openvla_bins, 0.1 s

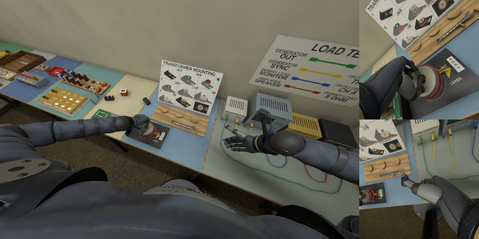R 196 109 532, -81 32 49, 49 -7 87, 30, tips 86 61 87, 21 106 124, 4 107 125, -13 107 121, -29 103 103. L -214 50 759, 0 54 84, -40 77 -50, 2, tips 17 -34 106, 19 -57 108, 7 -45 62, -10 -43 56, -22 -42 51. Base. Head 10 57. Camera 735, 0 -54 -84

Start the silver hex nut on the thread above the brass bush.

128 128 128 128 128 128 80 128 128 128 128 128 128 128 128 128 128 128 128 128 128 128 129 128 128 129 141 147 0 128 128 128 128 128 128 128 128 128 128 128 128 128 128 128 128 128 128 128 128
